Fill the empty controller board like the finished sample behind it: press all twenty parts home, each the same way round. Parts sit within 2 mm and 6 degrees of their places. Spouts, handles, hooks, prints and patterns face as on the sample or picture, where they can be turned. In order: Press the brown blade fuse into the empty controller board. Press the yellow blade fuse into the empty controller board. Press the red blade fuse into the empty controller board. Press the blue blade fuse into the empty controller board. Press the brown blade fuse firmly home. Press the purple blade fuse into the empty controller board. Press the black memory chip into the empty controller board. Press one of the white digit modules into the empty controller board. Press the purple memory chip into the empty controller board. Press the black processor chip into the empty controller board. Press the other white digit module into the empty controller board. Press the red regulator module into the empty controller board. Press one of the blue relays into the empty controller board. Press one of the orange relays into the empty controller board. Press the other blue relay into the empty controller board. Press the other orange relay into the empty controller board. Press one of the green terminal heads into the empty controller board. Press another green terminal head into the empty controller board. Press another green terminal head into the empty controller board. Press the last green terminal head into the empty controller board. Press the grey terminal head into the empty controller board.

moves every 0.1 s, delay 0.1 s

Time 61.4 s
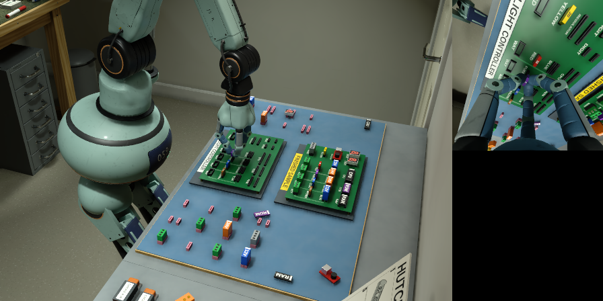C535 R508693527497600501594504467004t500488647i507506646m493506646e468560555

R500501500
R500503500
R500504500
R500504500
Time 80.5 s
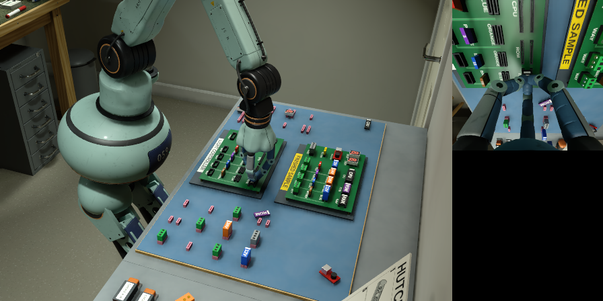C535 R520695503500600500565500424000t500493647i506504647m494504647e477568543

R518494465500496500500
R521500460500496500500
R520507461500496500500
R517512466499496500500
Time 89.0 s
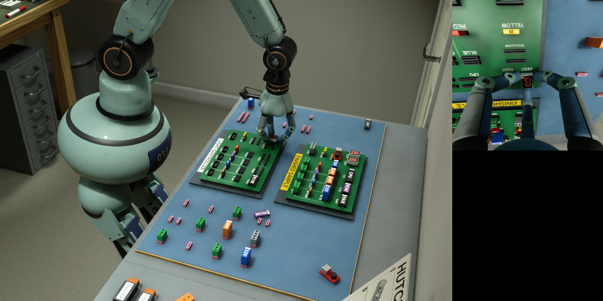C535 R535697550500600506577496563027t500478646i518510647m481510646e482566560

Ri502501500m499501500
Rt500499500
R500495500m499501501
R499490500t500505500i496498500m503498501
R499489500498500500500t500505500
R499492500497500500500i495497500m505497500
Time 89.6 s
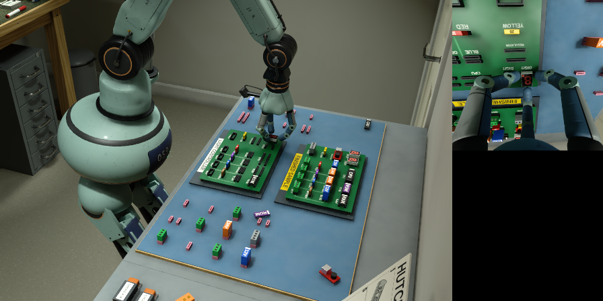C535 R535695550500600506577496563029t500478646i519511647m480511647e481565560

R499495501496500500500t500505500i495497500m505497500
R499498501496500500500i495497500m505497500
R499500501t500505500i495497500m505497500
Rt500505500i495497500m505497500
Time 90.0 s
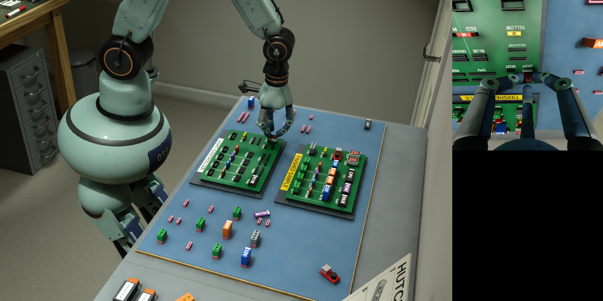C535 R535692550500600501577500563015t500485646i513508647m486508647e479563562

Rt500505500i495497499m505497499
Rt500505500i495497499m505497499
Rt500505500i495497500m505497500
Rt500505500m504498500
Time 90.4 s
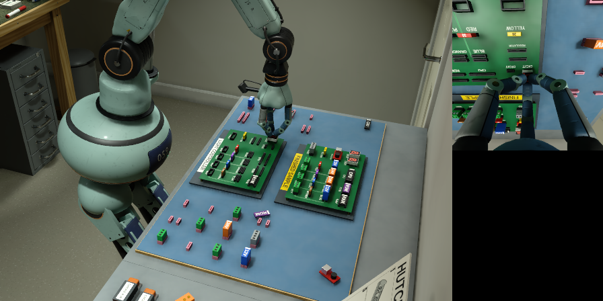C535 R535692550500600500577500564003t500490647i508504646m492505647e479563562

R500501500t500502499i498499499m502499499
R500505500t500505497i494496496m506497496
R500510500t500505497m507496496
R500512500
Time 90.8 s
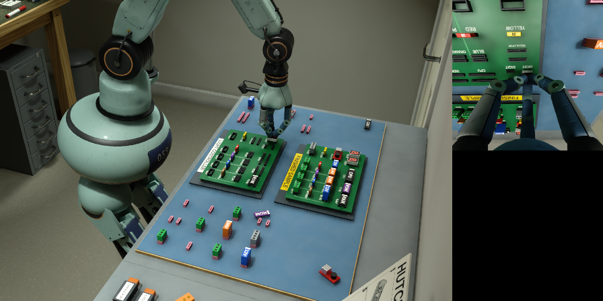C535 R535693550500600500577500564000t500492647i507504647m493504647e479564562

R499515500t500506498i492496497m508496497
R499516500t500507497i491495496m509495496
R499517500
R500518500
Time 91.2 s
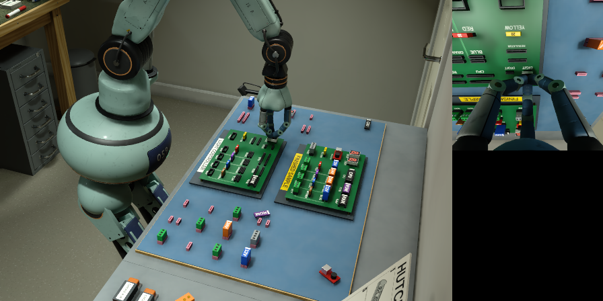C535 R535694550501600500577499564000t500493646i506503646m494504646e480564562

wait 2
R499506500
R499494497500501501500
R499489484500510500500
R498489469500519500500t500507497
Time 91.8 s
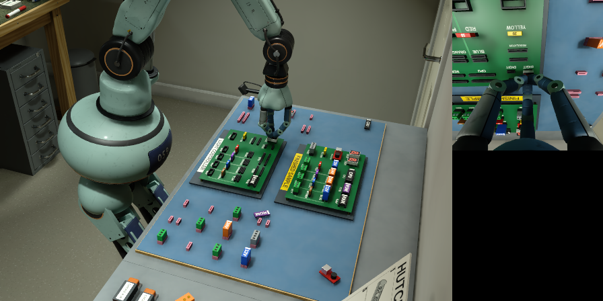C535 R535693549500600500579500562000t500493647i506503647m494503647e479564562

R498494458500524500500
R499498452500526500500
R499499451499527500500
R498499451499527500500
